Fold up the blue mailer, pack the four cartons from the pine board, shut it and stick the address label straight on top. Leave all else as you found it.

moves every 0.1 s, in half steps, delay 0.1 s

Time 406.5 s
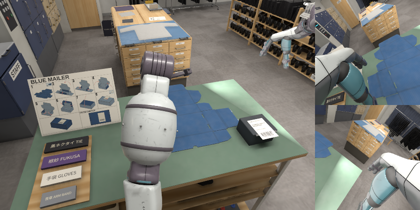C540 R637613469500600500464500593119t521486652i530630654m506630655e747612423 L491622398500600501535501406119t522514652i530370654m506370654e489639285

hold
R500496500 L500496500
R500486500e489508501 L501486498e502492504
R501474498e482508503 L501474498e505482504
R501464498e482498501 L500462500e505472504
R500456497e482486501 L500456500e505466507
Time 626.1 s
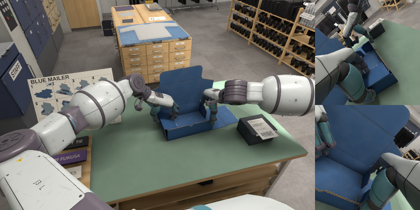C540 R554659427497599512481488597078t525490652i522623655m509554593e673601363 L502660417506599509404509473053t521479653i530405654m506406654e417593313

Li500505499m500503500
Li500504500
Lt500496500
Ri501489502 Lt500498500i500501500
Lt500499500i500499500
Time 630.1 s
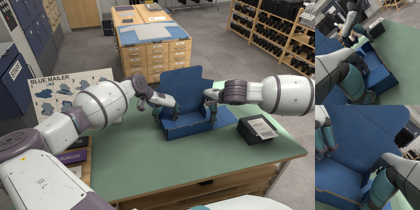C540 R553659427497599512481487597077t524491651i522623654m509554593e673601363 L505661417506599509404508473054t521482654i530407654m506407654e419594314

Lm500501500
Ri501489503 Lt501489499i500503500
Lt501487499i500503500m500502500
Ri501490502 Li500503500
hold
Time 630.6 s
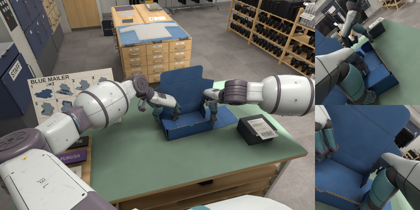C540 R554659427497599512481487597077t524491651i522622655m509554593e673601363 L505661417506599509404508473052t521481653i530409654m506408654e419594315

Lt500492500i500501500
Lt500494500i500499500m500499500
Lt500495500
Ri501490502 Li500498500
Lt500495499m500499500
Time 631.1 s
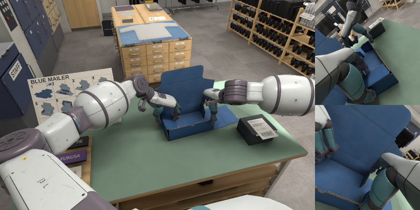C540 R554659427497599512481488597077t524491651i522622655m509554593e673601363 L505661417506599509404508473051t521480654i530409654m506409654e419594315

Lt500496499
hold
hold
Rt501500500
hold
hold
hold
hold
hold
Li500499500
hold
hold
hold
Lt500495500i500501500
Lt500494500
hold
hold
Lt500495500
hold
hold
hold
hold
Li500499500
Lt500496500
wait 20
Rt501501500
hold
hold
hold
hold
hold
hold
hold
hold
hold
hold
hold
hold
hold
hold
hold
hold
hold
R503514500 L496502502
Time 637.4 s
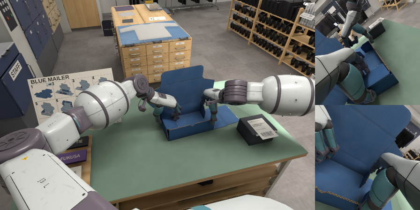C540 R554659427497599512481487597077t525491651i522622655m509554593e673601363 L505661417506599509404508473054t521481654i530407655m506408654e419594315

R507512501 L493500502
R510510500 L492500501e494492495
R510508500i500490502 L490498500
R510504498
R507500495 Lm500499500
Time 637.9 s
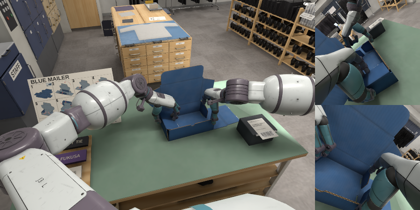C540 R555659428497599512480488597076t525491651i522620655m509554593e674601363 L504660417506599509404509473051t522478654i530407655m506407654e418593314

R503500497t498498501 Lt500501500i500499500m500498500
Rt497496501i500496501
Rt497496500
Rt498498500i500499500
Ri500500499
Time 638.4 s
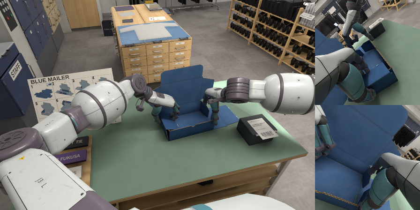C540 R556658427498599510480490598078t522487652i522615656m509554593e674600363 L503660417506599509404509473053t521478654i530406655m506405654e418593314

Ri500501499
Ri500501500
hold
L501502498
hold
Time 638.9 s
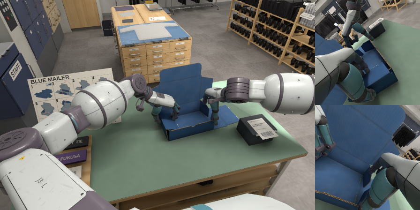C540 R556658427498599510480490598081t522486652i522620655m509554593e674600363 L504660417506599509404509473053t521478654i530406655m506405654e418593314

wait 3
Ri501498500
hold
Ri501499500 Lt500500499
Ri500497501
Ri500496501
Ri500496501
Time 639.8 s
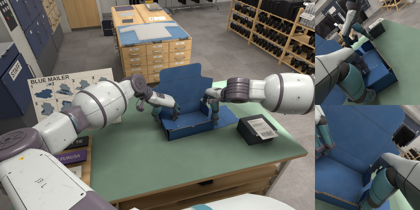C540 R556658427498599510480490598081t522486652i522621655m509554593e674600363 L504661417506599509404509473053t521479653i530406655m506405654e418593314

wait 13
Ri500496501
hold
hold
hold
Ri500497500 Lt500500501
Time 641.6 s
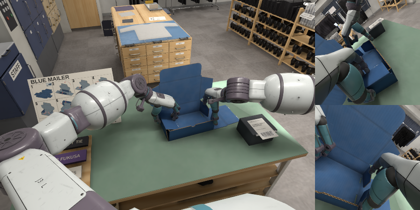C540 R556658427498599510480490598080t522486652i522619655m509554593e674600363 L504661417506599509404509473053t521479653i530406655m506405654e418593314

Li500500501
Ri500498500
Ri500497501
Ri500496501
hold
Ri500497501 Li500501499
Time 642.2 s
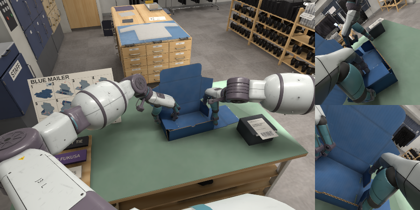C540 R556658427498599510480490598080t522486652i522619655m509554593e674600363 L504661417506599509404509473053t521479654i530405655m506405654e418593314

hold
hold
hold
Ri501498500
Ri501499500
Ri501500500
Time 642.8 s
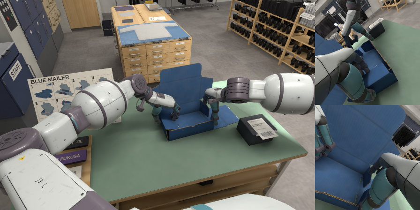C540 R556658427498599510480490598080t522486652i522619656m509554593e674600363 L504661417506599509404509473054t521479654i530406655m506405654e418593314

hold
hold
L503502503
L506502502
L509502502
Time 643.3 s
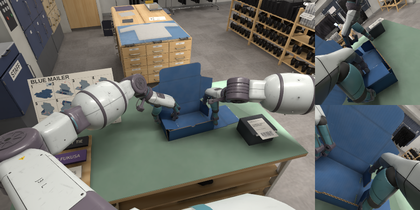C540 R556658427498599510480490598081t522486652i522621655m509554593e674600363 L504661417506599509404509473053t521479654i530406655m506405654e418593314

L510502503
L510502503t500499499
Ri500498500 L507502503t500498499
L506502502
L506500502t500497500
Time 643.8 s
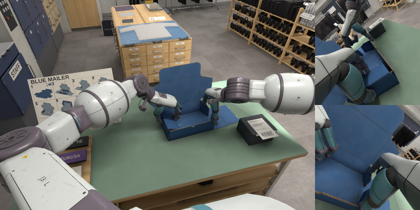C540 R556658427498599510480490598082t522486652i522622655m509554593e674600363 L506661418506599509404508473054t521480653i530406655m506405654e419593315

Ri500497501 L506500502
Ri500496501
Lt500496500
hold
Ri501496501 Lt500496500
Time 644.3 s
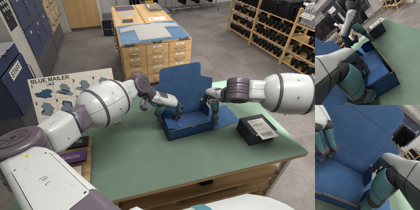C540 R556658427498599510480490598081t522486652i522621655m509554593e674600363 L507661418506599509404508473054t521480653i530406654m506405654e419593316

Lt500496500
Ri501495501 Lt500495500i499500500
hold
hold
Ri500495501
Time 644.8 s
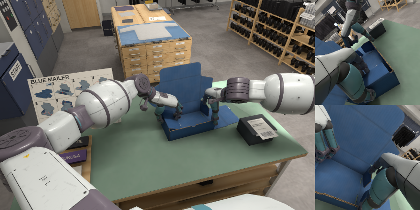C540 R556658427498599510480490598081t522486652i522620655m509554593e674600363 L507661418506599509404508473053t521479654i529406655m506405654e419593316

Li501500500
hold
Ri500495501 Lt500495499
hold
hold
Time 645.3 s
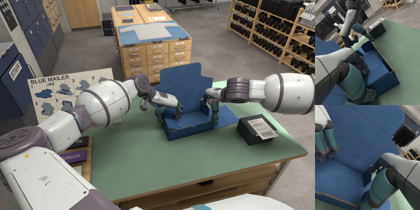C540 R556658427498599510480490597080t522486652i522619655m509554593e674600363 L507661418506599509404508473053t521478653i530405655m506405654e419593316

hold
Lt500496499
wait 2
Lt500497500
Li500501500
hold
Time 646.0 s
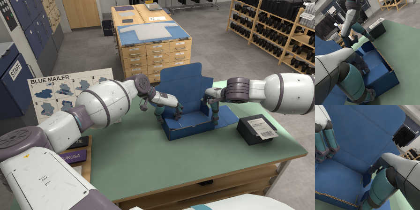C540 R556658427498599510480490597080t522486652i522618655m509554593e674600363 L507661418506599509404508473053t521478653i530405655m506405654e419593316

Ri501497501
Rt500501500
hold
hold
Ri501498500 Lt500497500
Ri501499500
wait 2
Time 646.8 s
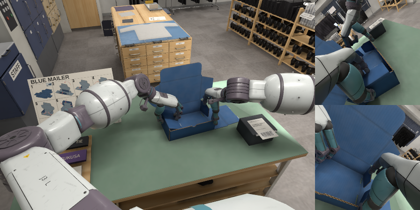C540 R556658427498599510480489598080t522487652i522619655m509554593e674600363 L507661418506599509404508473053t521478653i530406655m506405654e419593316

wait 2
Ri500498500
hold
Ri500498501
Ri500498501
Ri500496501
R501502498502500501500i500497500
R503498497506500502500t500499500e509496495
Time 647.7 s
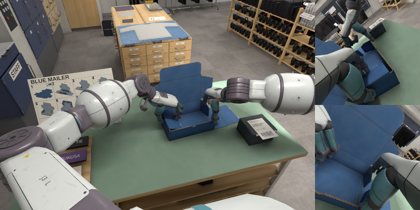C540 R556658427498599510480490598080t522487652i522620655m509554593e674600363 L507661418506599509404508473053t521478653i530406655m506405654e419593316

R504496498509500502500i500499500
R504496498507498501500i500501500
Rt500501500i500509498
R502500501502500501500i500511497
Lt500499500
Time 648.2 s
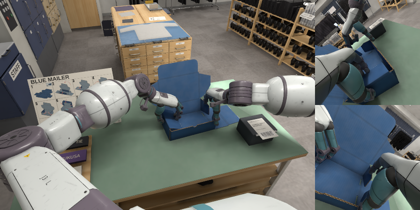C540 R557657427497599516480484597081t522486652i522620655m509554593e676600362 L507661418506599509404509473052t521477653i530405655m506405654e420593316

Ri500505499
Li500502500
hold
Lt499500500
hold
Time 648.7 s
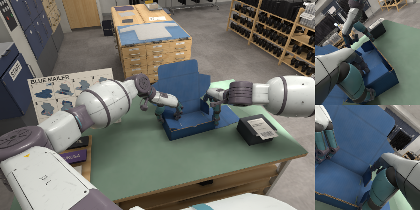C540 R557657427496599516480483597086t522486651i522630653m509554593e677600361 L507661418506599509404509473052t521478653i530406655m506405654e420593316

R502500501
hold
Lt500501500
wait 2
Rt500502499
Rt500503500
Rt500504500
Rt501505502
hold
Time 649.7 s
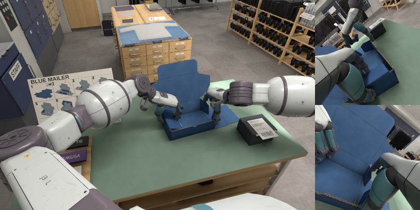C540 R557657427496599516480483597083t522489651i522630653m509554593e677600361 L507661418506599509404509473053t521478653i530406655m506405654e420593316

hold
hold
hold
Li500501500
Rt500500499
hold
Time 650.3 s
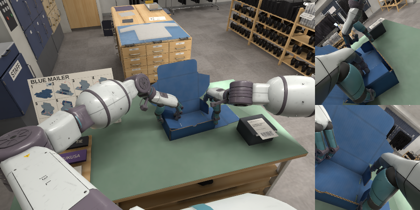C540 R557657427496599516480484597080t522492653i522630653m509554593e677600361 L507661418506599509404509473053t521478653i530406655m506405654e420593316

Li500500499
Rt500501500
Rt500499501
Rt500497501
Rt500496500 Lm500501500
Rt499496499 Li500501501
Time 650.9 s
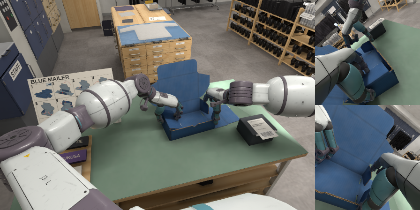C540 R557657427496599516480483597082t522490653i522630653m509554593e677600361 L507661418506599509404509473053t521478653i530406654m506405654e420593316

hold
hold
hold
hold
R504502508
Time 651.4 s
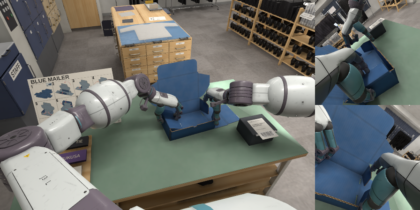C540 R557657427496599516480483597086t521486652i522630653m509554593e677600361 L507661418506599509404509473052t521478653i530406655m506406654e420593316

R506502518 Li501500500
R506504518496500499500
R501506511491500498500
R499508504491500498500t500501500
R499510502491500498500
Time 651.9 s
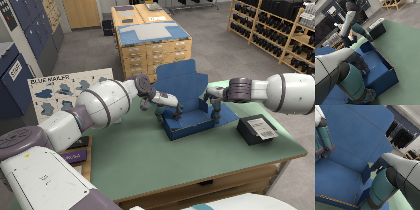C540 R558658430497599512480487597087t521485651i522630652m509554593e676599362 L507661418506599509404509473053t521479653i530406655m506406654e420593316

R498512496 Li499500500
R499512492493500499500i501497501
R499514489 L499502502
R499514489i501494502
R497514487
